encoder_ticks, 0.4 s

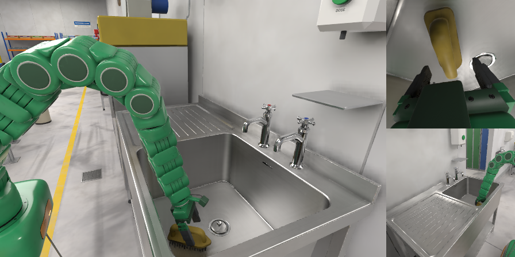R joints 2 16 10 30 -115 7 -51, 630 -112 74, 26 -19 -95, 58 82 0, 94. Camera 406 -640 704, 36 85 -37, 92 -39 0
2071,2230,2161,2391,741,2125,1473,94

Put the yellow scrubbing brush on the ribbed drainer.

2068,2232,2163,2388,737,2125,1475,94
